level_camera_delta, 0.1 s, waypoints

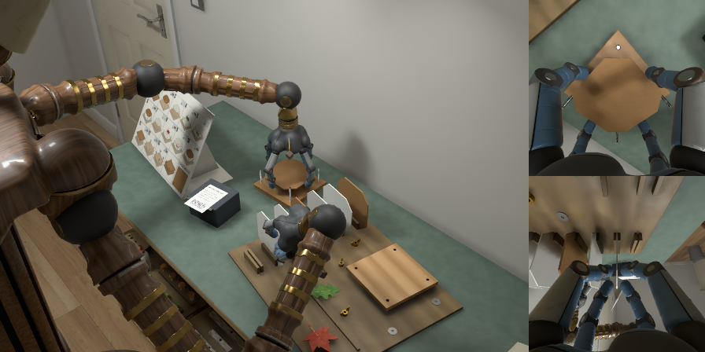R -5 1052 1127, -35 71 62, -86 -50 9, 26, tips 0 -23 179, 23 0 179, 0 23 179, -23 0 179. L 25 1134 1520, 0 100 0, -71 0 -70, 136, tips 0 79 179, 78 1 179, 0 -77 179, -78 0 179. Base. Camera 1193, -3 60 80, 100 5 0

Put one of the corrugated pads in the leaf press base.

R495510508500501500500t500499500i500500500m500501500r500500499 L500514499500500500485t500496500i494500500m500504500r504500500 B500500500
